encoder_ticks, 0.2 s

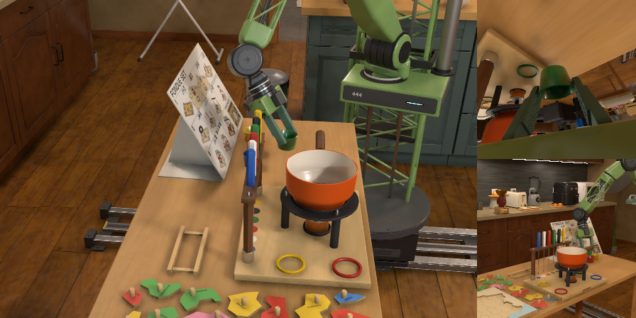R joints 19 39 106 43 53 44, 799 -115 135, 5 56 -83, -100 9 1, 56. Torso joints 561. Base. Camera 2196 350 885, -80 -35 -49, -40 92 0
2264,2492,3260,2539,2649,2549,56,561,0,0,2048

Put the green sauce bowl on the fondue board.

2236,2471,3292,2676,2541,2654,47,561,0,0,2048
